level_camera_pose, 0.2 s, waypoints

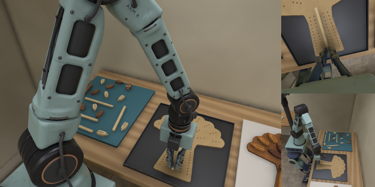R 107 626 439, 1 100 1, 91 0 -42, 12. Base. Camera 674, -1 60 80, 100 1 0
R527656360501600501591500458012 B500500500

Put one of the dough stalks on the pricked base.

R527659360501600501591500458015
